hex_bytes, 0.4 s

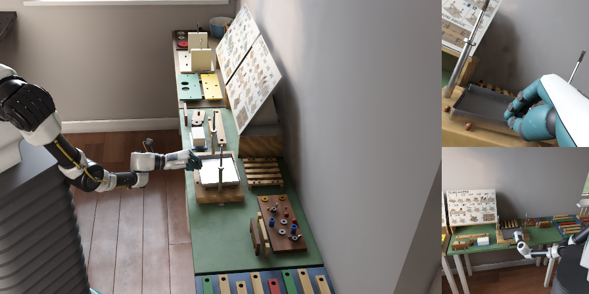R -57 1130 1495, 68 69 25, 72 -69 -8, 0, tips 13 44 123, 23 49 125, 6 53 125, -10 41 60, -21 40 54. Base. Camera 1195, 2 57 82, 100 -3 0

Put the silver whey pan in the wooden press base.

80E8227E081F7FE809FFF7F378482980B83F81180983F8198017FE810800800800800800800
